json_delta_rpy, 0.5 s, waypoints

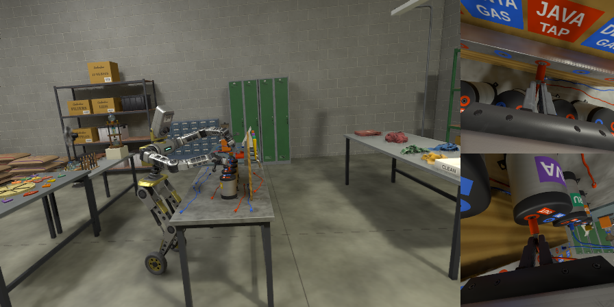R 636 31 957, 29 81 -50, -94 33 0, 8. L 674 193 1028, 48 13 -87, 26 -96 0, 8. Base. Camera 1360 -1930 1500, -33 92 -21, 94 32 -7

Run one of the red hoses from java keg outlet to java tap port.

{"right": {"position": {"x": 0.0, "y": 0.0, "z": -8.0}, "rotation": {"roll": -0.2, "pitch": 0.5, "yaw": 0.0}, "grip": 0.08}, "left": {"position": {"x": 5.7, "y": 1.9, "z": 0.0}, "rotation": {"roll": -0.1, "pitch": 0.0, "yaw": -0.2}, "grip": 0.08}, "base": {"forward": -0.4, "left": -0.1, "turn_left": 0.0}}
